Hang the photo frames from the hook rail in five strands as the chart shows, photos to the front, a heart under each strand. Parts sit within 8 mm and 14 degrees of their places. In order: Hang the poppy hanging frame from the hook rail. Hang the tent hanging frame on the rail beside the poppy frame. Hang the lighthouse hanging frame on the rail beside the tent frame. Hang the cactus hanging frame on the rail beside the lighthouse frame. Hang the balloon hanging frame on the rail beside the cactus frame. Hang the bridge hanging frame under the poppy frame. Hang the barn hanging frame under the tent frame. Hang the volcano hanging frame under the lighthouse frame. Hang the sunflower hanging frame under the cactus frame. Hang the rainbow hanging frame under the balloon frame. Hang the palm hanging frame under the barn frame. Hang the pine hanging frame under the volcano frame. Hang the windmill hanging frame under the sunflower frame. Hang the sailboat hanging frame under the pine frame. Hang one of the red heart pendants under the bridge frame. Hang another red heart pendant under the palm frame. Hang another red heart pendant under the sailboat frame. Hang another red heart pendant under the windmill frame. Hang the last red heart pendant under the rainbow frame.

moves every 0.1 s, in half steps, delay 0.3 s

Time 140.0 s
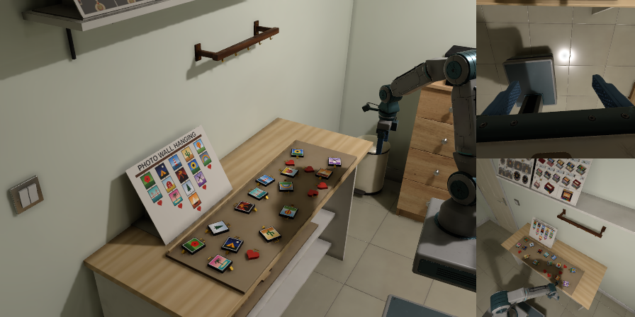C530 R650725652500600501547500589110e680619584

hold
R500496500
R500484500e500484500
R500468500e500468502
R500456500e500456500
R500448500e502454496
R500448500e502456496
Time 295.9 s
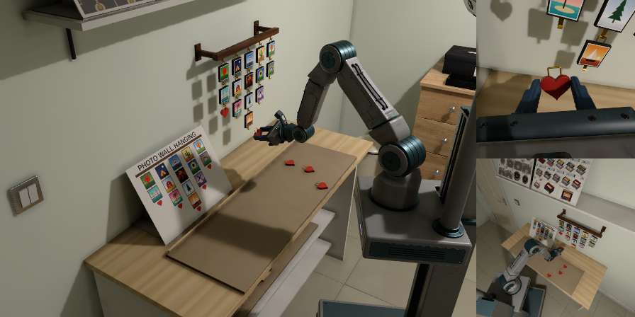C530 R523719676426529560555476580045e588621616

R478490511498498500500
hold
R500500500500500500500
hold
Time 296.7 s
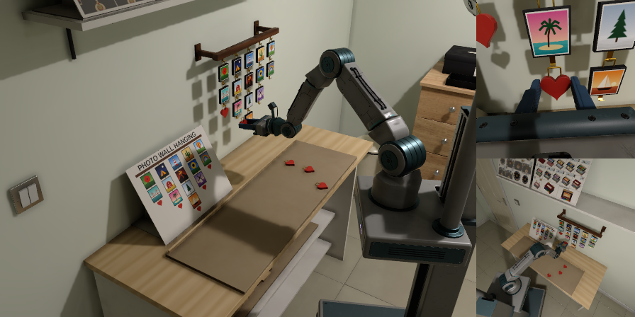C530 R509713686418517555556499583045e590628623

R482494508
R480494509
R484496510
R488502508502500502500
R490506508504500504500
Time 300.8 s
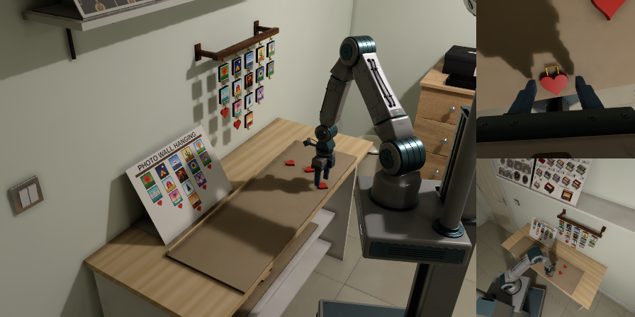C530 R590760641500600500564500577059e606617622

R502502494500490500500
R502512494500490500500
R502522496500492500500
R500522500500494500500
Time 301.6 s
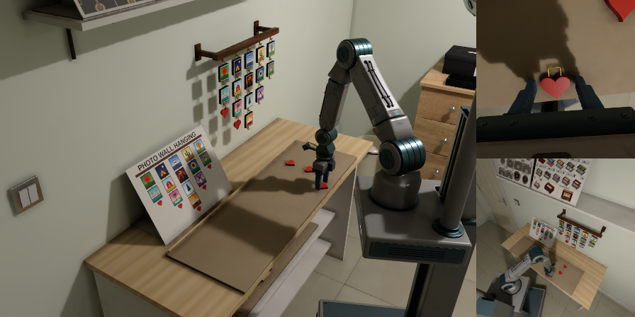C530 R590764640500600500558500582059e604619624

R500500500500500500478
hold
hold
hold
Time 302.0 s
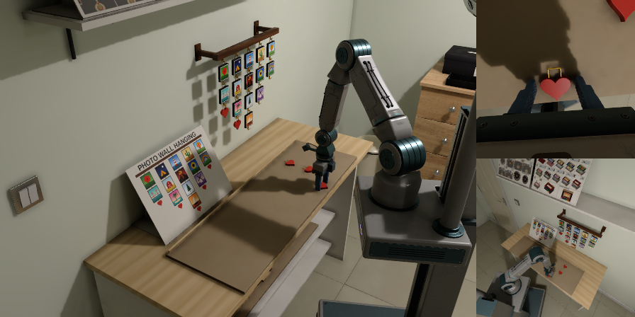C530 R590764640500600500558500582056e603620624

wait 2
R498482502
R492462510502500500500
R469446535510500506500
R442440565520500513500
R418446594539502527500
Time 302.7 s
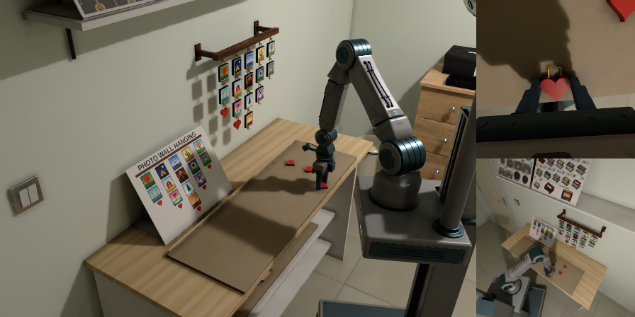C530 R590763640500600500558500582045e604619624

R401456609559506542500
R391462615565506552500e417516470
R389464617561506558500e436540504
R393470619552502565500e469562545
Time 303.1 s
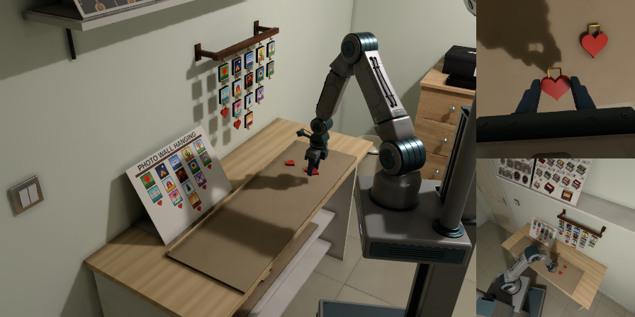C530 R579752652490598516558493581045e604612617

R389472613546494571500
R385470605540484573500
R387470599536476573500
R396474589528476559500
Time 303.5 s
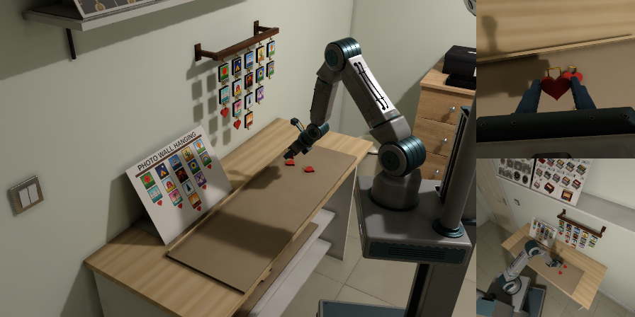C530 R556744677456572553566486574045e592619617

R408480578519482541500
R431484554511490520500
R455490533
R478496513
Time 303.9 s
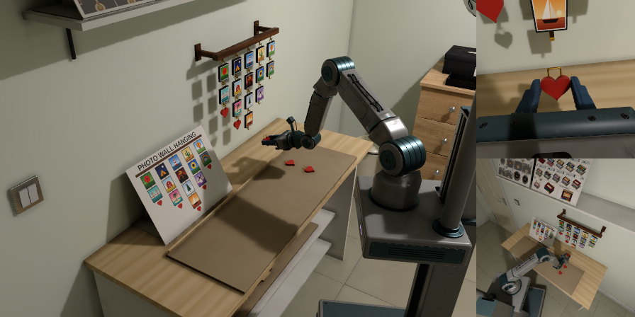C530 R532738698423528557559498581045e594641634

hold
hold
hold
hold
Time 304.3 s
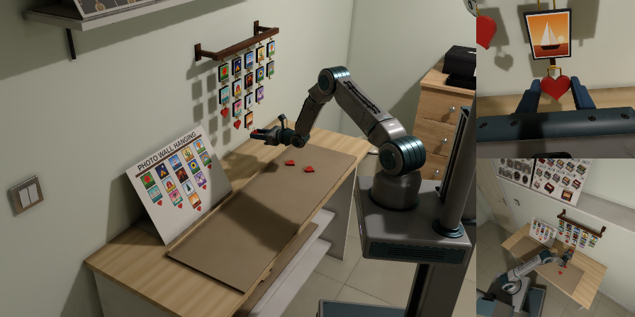C530 R521735706418518555556499583045e592649637

R492498504
R484494508498500502500
R482494510
R486498508
R488502508
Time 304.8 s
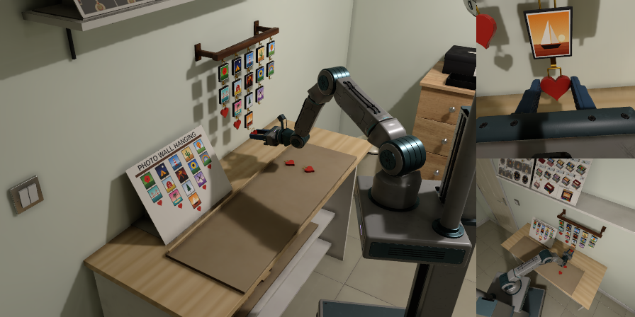C530 R521736706418518555556499583045e592649637

R490506506502500502500
R494510504
R496510504
R498508502
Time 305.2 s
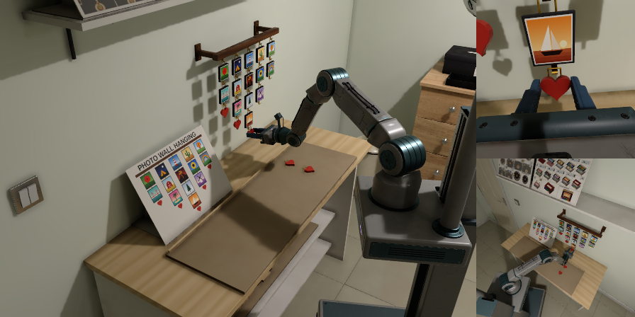C530 R517735708418517555556500583045e591650637

R498506502
hold
hold
hold
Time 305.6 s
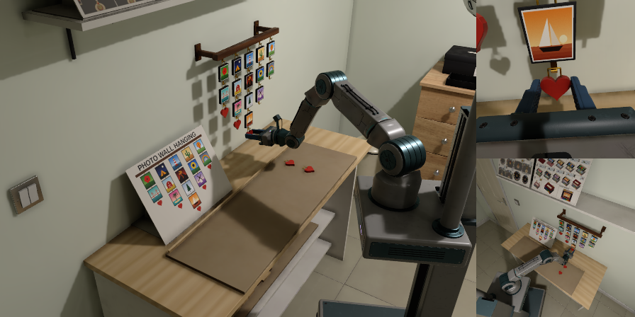C530 R516737709418516555556500583045e590653638

R500500500500500500514
hold
hold
hold
R508500494
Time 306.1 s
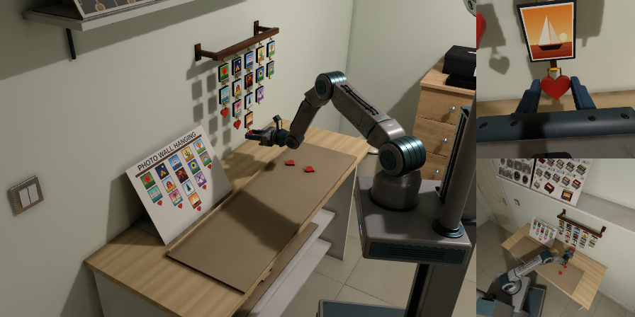C530 R516737709418516555556500583057e590653638

R522500485
R549500471498504494500
R577500456494512486500
R595502448489522468500
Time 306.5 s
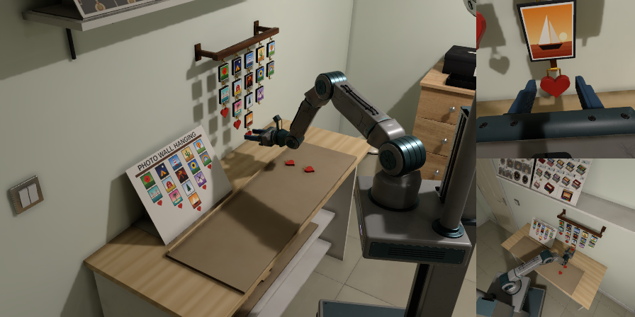C530 R517738709418516555556500583059e590653638

R605510451481536443500
R609514449474538425500
R616516443468530417500
R618516441460514421500
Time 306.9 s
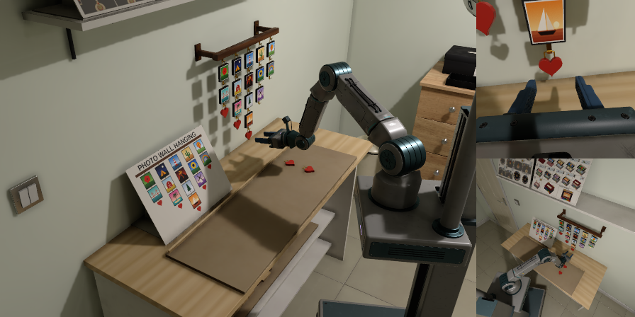C530 R531738701426528561562496578059e592641634

R614518439448498429500
R606524441440490440500
R595528444433488454500e595488551
R581536448433490466500
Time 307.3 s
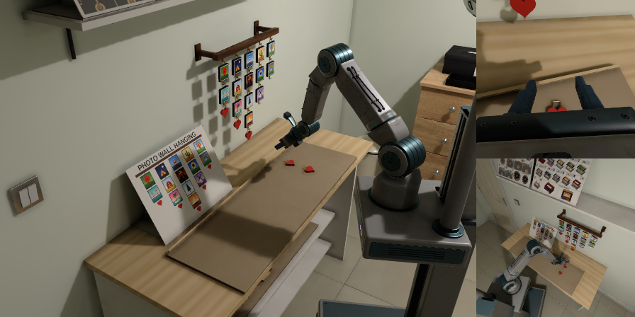C530 R555741689466572561569474568059e587621615

R567554456441492476500
R551568465456496485500
R527560481476498493500
R510540492
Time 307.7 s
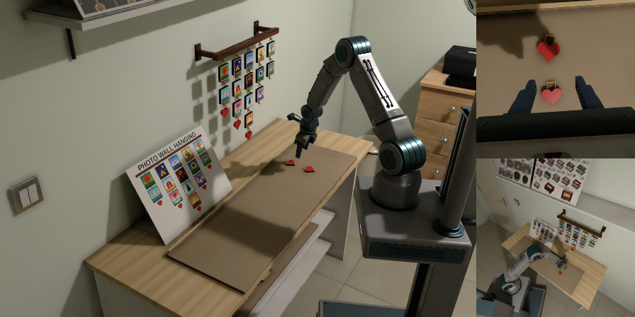C530 R575747678493598520555487582059e603618622

R502518498
hold
hold
hold
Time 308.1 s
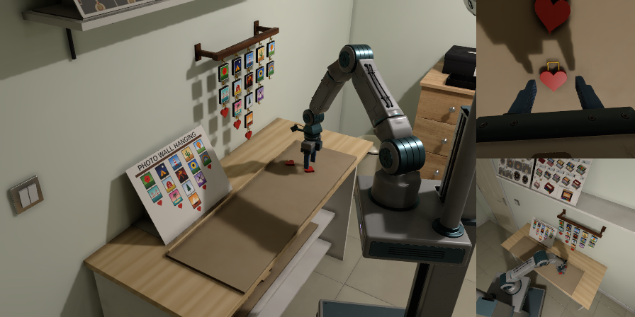C530 R582759673500600500553500585059e608627632

R496500500500506500500
R494504498500510500500
R496514498500510500500
R498522498500508500500
R500522500500506500500
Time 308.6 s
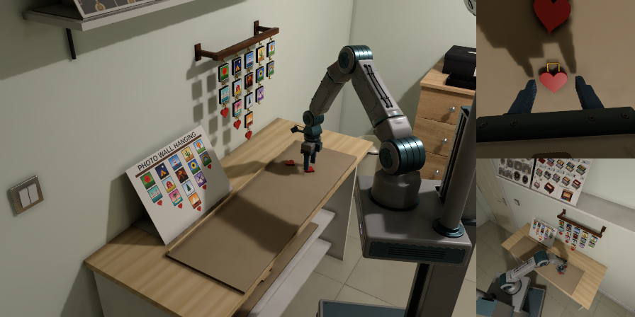C530 R582760673500600500554500584059e607628632

R498516500
hold
hold
R500500498500500500478
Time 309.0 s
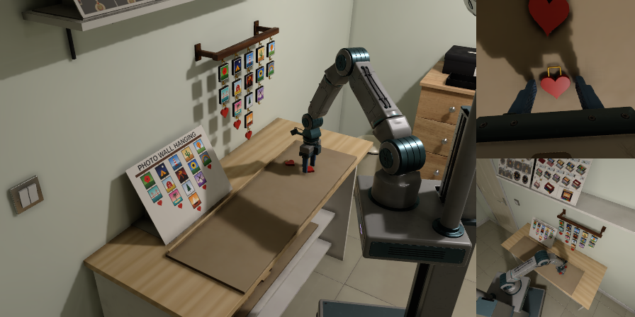C530 R581764673500600500559500581059e605630633

hold
hold
R500500500
hold
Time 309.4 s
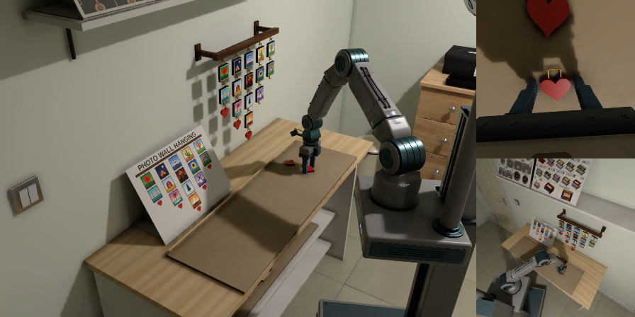C530 R581765673500600500559500581045e605631634

hold
R500482500
R498462504502500500500
R492432518514500502500
R481412534530500507500
R467408555554504513500
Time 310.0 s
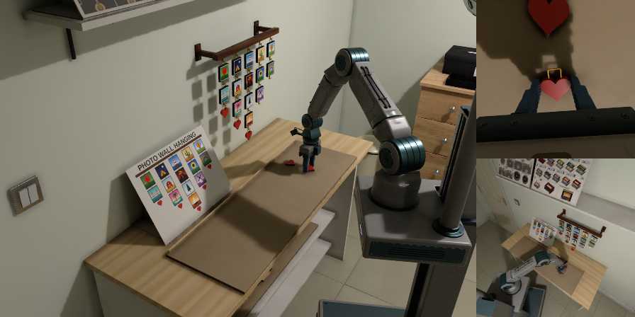C530 R581762673500600500559500580045e605630633

R456416575571508522500
R442422590577512534490
R429420602573512548500
R419424606560504564500
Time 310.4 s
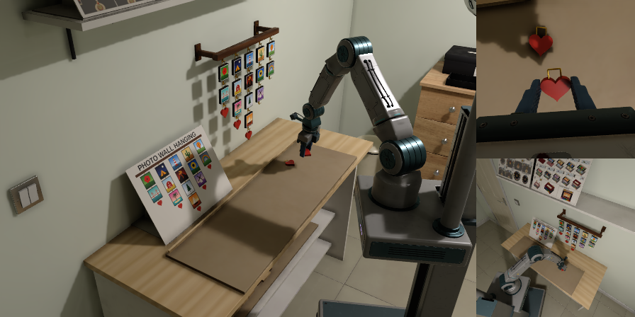C530 R576745682493596528562482577045e603618622

R413432606546490575500
R411438598532470581500e591556602
R412442584526456579500e597580609
R416448570520454563500e574586590
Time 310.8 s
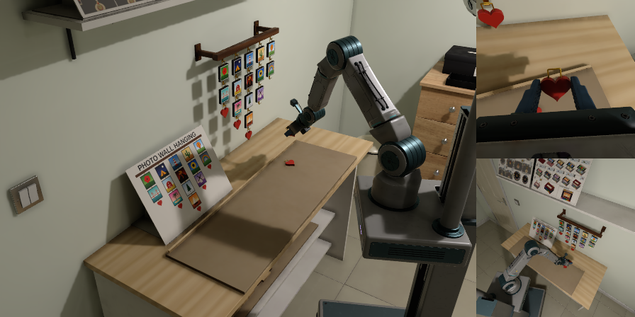C530 R560728702464564568574475562045e593616615

R424454562515462544500
R441466546509478524500
R459480531504492510500
R480490515
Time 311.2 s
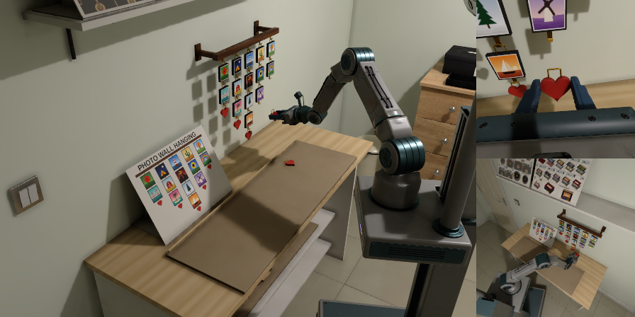C530 R542717719423525559561498579045e610630635

R494498506
R500500502
hold
hold
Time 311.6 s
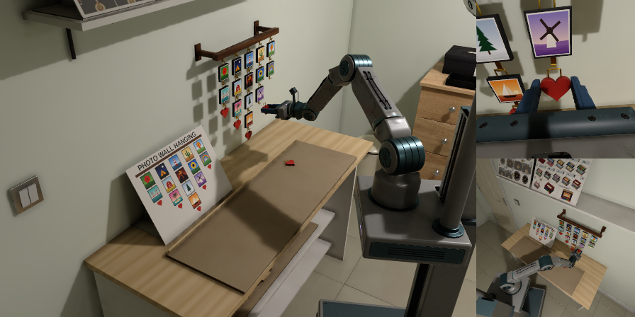C530 R535713725418518555555500583045e611638640

R492498504
R484496508
R480496509
R482496510
R488502508502500500500
R492506506504500502500
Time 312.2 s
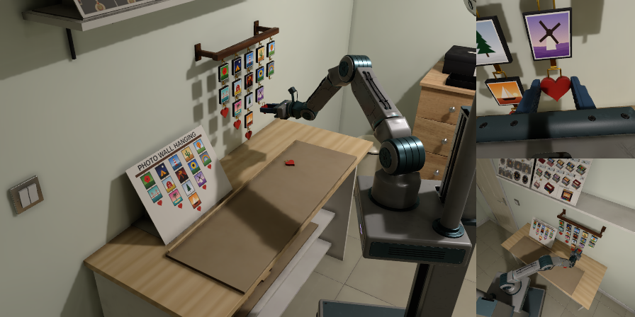C530 R533712726418518555555500583045e610639640

R492510506506500508500
R492508506508500514500
R494508506510500516500
R496506504510500514500
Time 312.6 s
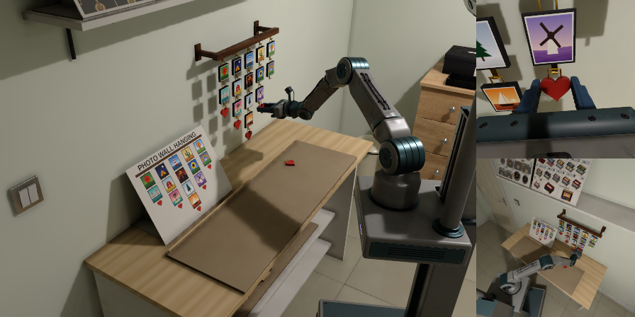C530 R530713727418517555555499583045e608641640

R498504502506500508500
hold
hold
R502500498500500500514
